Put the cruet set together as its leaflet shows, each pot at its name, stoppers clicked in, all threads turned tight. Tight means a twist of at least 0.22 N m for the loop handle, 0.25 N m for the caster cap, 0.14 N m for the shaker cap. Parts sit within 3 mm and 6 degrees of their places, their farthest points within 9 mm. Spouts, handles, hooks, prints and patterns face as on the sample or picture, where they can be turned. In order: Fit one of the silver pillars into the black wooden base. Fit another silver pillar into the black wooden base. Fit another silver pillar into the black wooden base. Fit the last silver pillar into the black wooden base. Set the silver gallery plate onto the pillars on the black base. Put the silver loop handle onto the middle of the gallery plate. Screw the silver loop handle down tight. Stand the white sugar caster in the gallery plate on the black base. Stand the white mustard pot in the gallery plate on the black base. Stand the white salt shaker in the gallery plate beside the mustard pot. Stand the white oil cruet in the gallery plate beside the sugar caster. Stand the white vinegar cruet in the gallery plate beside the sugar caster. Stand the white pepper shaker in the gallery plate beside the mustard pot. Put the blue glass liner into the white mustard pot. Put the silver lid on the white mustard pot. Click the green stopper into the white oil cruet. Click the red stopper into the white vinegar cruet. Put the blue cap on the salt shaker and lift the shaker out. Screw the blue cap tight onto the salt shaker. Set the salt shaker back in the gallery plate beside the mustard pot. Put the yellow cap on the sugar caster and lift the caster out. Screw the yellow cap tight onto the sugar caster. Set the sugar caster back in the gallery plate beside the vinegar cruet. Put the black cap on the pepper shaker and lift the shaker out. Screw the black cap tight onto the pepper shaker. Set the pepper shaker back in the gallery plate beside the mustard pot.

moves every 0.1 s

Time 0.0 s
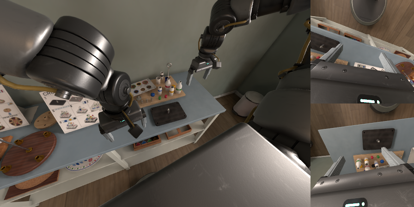C550 R558593369500600500411500455110e600498328 L476592292500600500411500455110e422493277

hold
R500498500 L500498500
R500492500e500493500 L500493500e500493500
R500485500e500485500 L500485500e500485500
R499477499e500478500 L500477499e500478500
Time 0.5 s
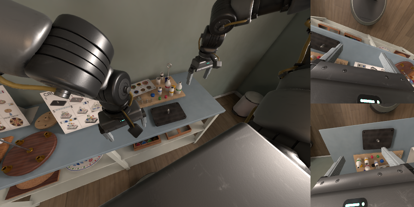C550 R558592369500600500411500455110e600498328 L476592292500600500411500455110e422492277

R500473499e500475499 L500472499e499475498
R500472499e500474498 L500473499e499474498
R500474500e500475499 L500474500e500475498
R500476500e500477500 L500477500e500477499
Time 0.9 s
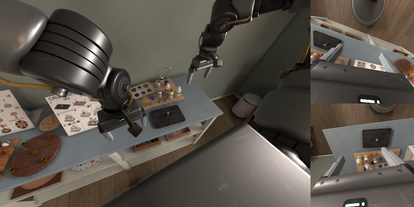C550 R558591368500600500411500455110e600498328 L476590292500600500411500455110e422492276

R500479500e500479501 L500479500e500479501
R500479500e500478500 L500478500e500478501
R500477500e500477500 L499477500e500477500
R500477500e500477500 L499478500e500477500
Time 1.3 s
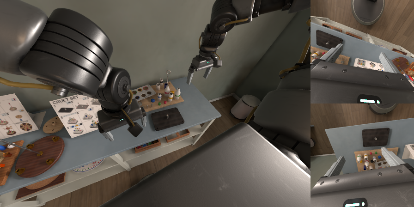C550 R558591368500600500411500455110e600498328 L476590292500600500411500455110e422492276

R499477499e500477500 L500478499e500477500
R499478500e500477500 L500477499e500477500
R500481500e500479501 L500480500e500479502
R500487500e500483503 L500487500e501484504
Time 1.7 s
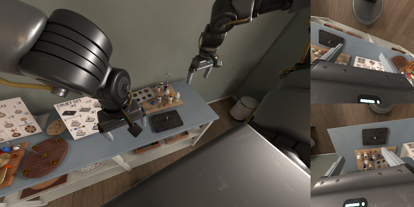C550 R558591369500600500411500455110e600497328 L476590292500600500411500455110e422491276

hold
R500499500 L500499500
hold
hold
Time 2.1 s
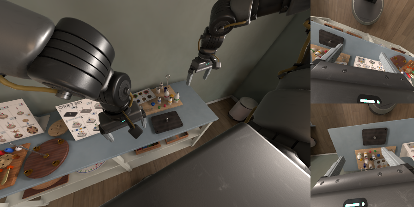C550 R558593368500600500411500455110e600498328 L476592292500600500411500455110e422493277

hold
hold
B500500502
B500500507
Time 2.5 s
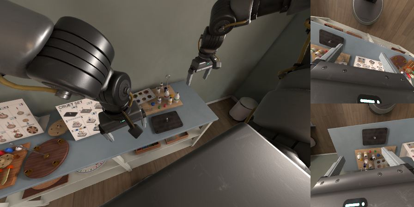C550 R558593369500600500411500455110e600498329 L476592292500600500411500455110e422493277

B500500513
B500500520
B500500527
R498499500 B500500533
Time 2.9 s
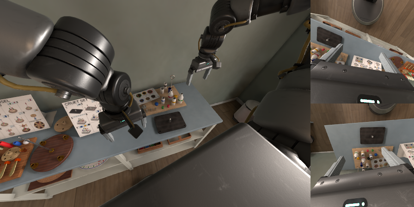C550 R558593369500600500411500455110e600498328 L476592292500600500411500455110e422493277

R498499500 B500500538
B500500543
B500500548
B500500554
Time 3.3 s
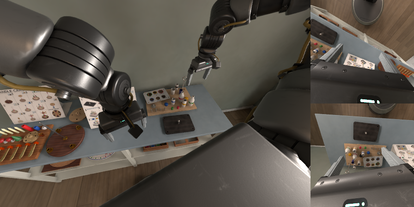C550 R558593369500600500411500455110e598498330 L476592292500600500411500455110e421493276

B500500558
R498499499 L498500499 B500500564
B500500567
B500500572
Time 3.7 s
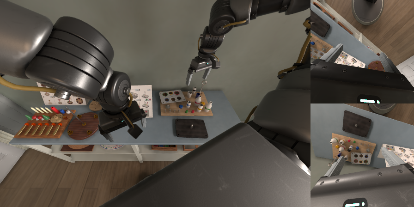C550 R558593369500600500411500455110e600498328 L475592292500600500411500455110e421493277

B500500575
B500500576
R500500500 B500500580
B500500583
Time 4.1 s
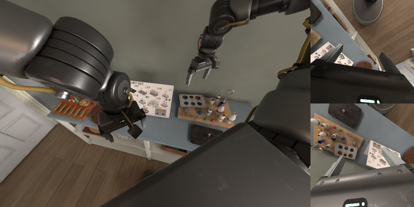C550 R558593369500600500411500455110e600498328 L475592292500600500411500455110e421493277

B500500584
B500500584
B500500586
B500500585
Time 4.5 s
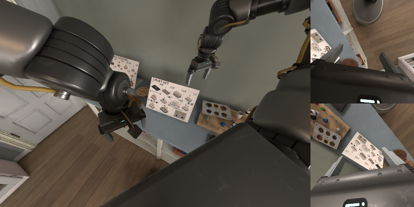C550 R558593369500600500411500455110e600498328 L475592292500600500411500455110e422493277

B500500586
B500500584
B500500584
B500500581
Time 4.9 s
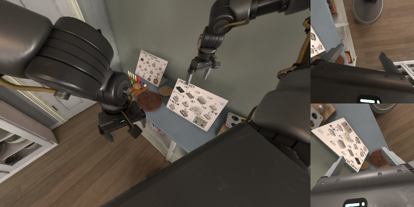C550 R558593369500600500411500455110e600498329 L475592292500600500411500455110e422493277

B500500579
B500500577
B500500575
B500500570
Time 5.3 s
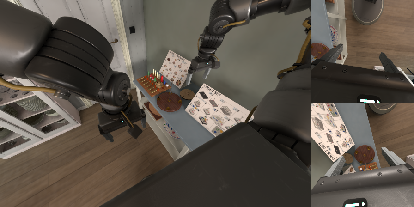C550 R558593369500600500411500455110e600498329 L475592292500600500411500455110e422493277

B500500566
B500500563
B500500557
B500500553
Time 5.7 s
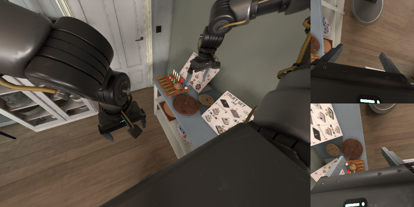C550 R558593369500600500411500455110e600498329 L475592292500600500411500455110e422493277

R501499499 B500500546
L501499500 B500500541
R501500499 B500500536
B500500531
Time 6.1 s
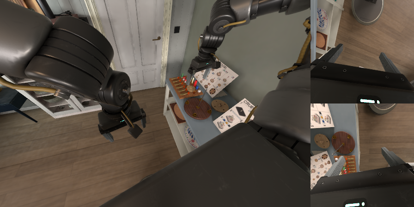C550 R558592369500600500411500455110e600498329 L476592292500600500411500455110e422493277

B500500524
R501500500 B500500517
R502500499 L501500500 B500500511
B500500506
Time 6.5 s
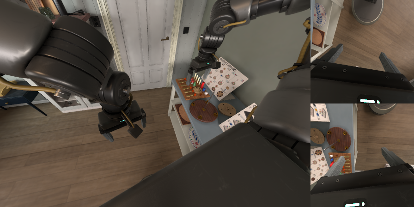C550 R558593369500600500411500455110e600498328 L476592292500600500411500455110e422493277

hold
hold
hold
hold
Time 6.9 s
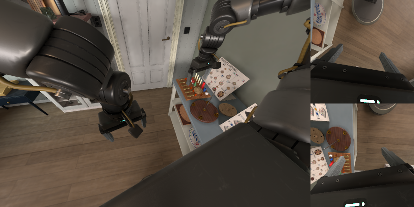C550 R558593368500600500411500455110e600498328 L476592292500600500411500455110e422493277

hold
B496500500
B488500500
B478500499
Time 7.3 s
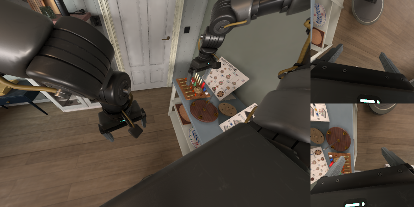C550 R558593368500600500411500455110e601498327 L476592292500600500411500455110e423493276

B468500498
B459500498
B451500498
B444500497
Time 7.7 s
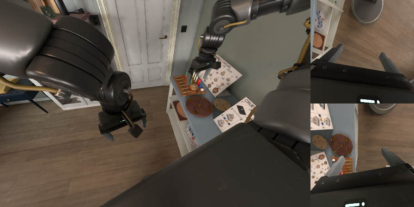C550 R558593368500600500411500455110e600498328 L476592292500600500411500455110e422493277

B439500497
B435500497
B432500497
B431500496
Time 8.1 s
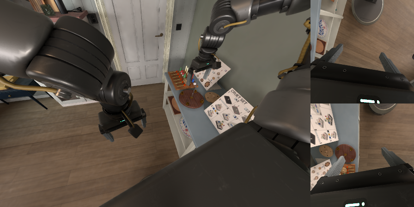C550 R558593368500600500411500455110e600498328 L476592292500600500411500455110e422493277

B433500496
B434500496
B439500497
B443500497
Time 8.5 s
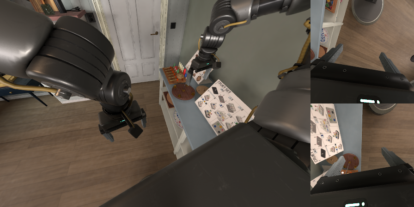C550 R558592369500600500411500455110e601498326 L476592292500600500411500455110e423493275

B449500497
B456500498
B465500498
B474500499
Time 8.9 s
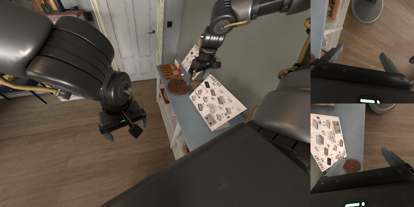C550 R558592369500600500411500455110e601498328 L476592292500600500411500455110e422493277

B485500499
hold
B500500499
B501500497
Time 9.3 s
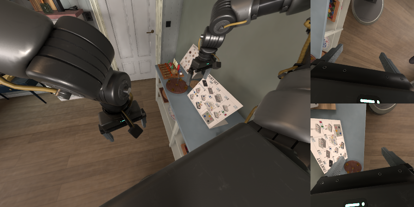C550 R558592369500600500411500455110e600498329 L476592292500600500411500455110e421493278

B500500494
B500500491
B500500489
B500500487
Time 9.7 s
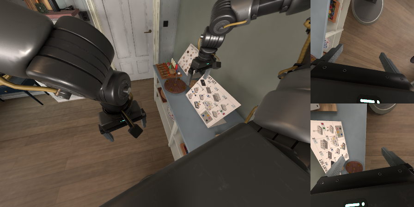C550 R558593369500600500411500455110e600498329 L476592292500600500411500455110e422493278

B500500485
B500500484
B500500484
B500500484
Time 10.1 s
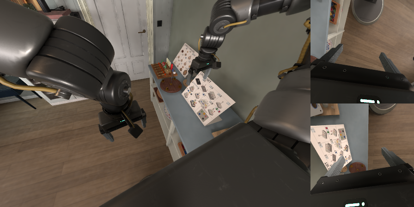C550 R558593368500600500411500455110e601498328 L476592292500600500411500455110e422493277

B500500483
B500500483
B500500485
B500500487
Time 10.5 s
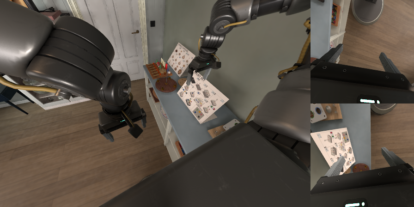C550 R558593368500600500411500455110e600498329 L476592292500600500411500455110e422493277

B500500488
B500500490
B500500492
B500500495
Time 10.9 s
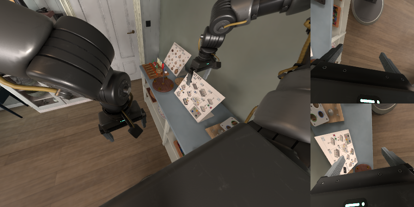C550 R558593368500600500411500455110e600498328 L476592292500600500411500455110e422493277

B500500497
hold
hold
hold
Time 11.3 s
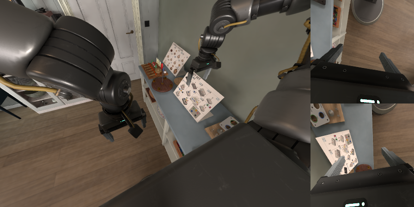C550 R558593368500600500411500455110e600498328 L476592292500600500411500455110e422493277

hold
hold
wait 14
B500500494
B500500479
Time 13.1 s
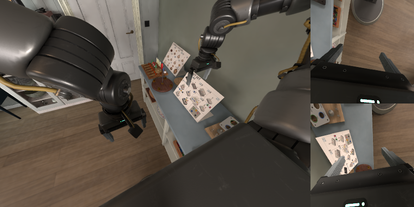C550 R558593368500600500411500455110e600498328 L476592292500600500411500455110e422493277

R501500499 B500500461
R502500500 B499500443
R503501501 L502500502 B496500429
B494499420
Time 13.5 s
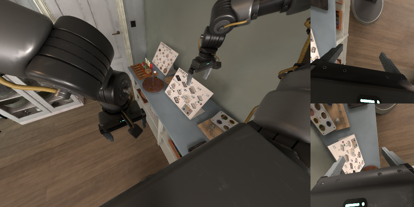C550 R559593368501600500411500455110e603498327 L476592292501600500411500455110e424493276

B498499434
B501499451
B502499469
B503499488
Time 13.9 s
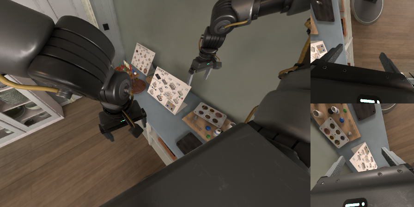C550 R558593369499600500411499455110e598499329 L475592293499600500411499455110e420493278

R490500503 L491502502
hold
hold
hold
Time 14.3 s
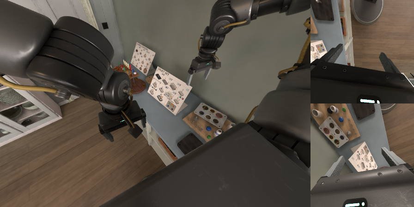C550 R558593368500600500411500455110e601498328 L476592292500600500411500455110e423493277

hold
hold
L498500501
hold
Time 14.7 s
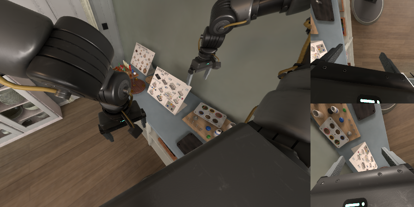C550 R558593368500600500411500455110e600498328 L476592292500600500411500455110e422493277

hold
hold
B500500500
R501500500500499500500
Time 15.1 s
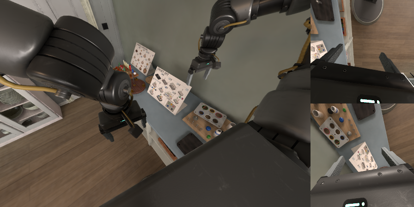C550 R558593368500600500411500455110e600498329 L476592292500600500411500455110e422493277

R502501500500496500500
R505502499500492500500
R510503497500488500500
R514505496500484500500
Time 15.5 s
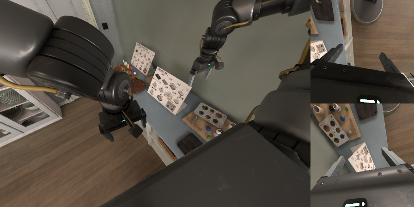C550 R560593368500600500415500447110e602499327 L476592292500600500411500455110e422493277

R518507496500479501500
R519508495500475501500
R520510494500472501500
R520511492500470500500e520512493
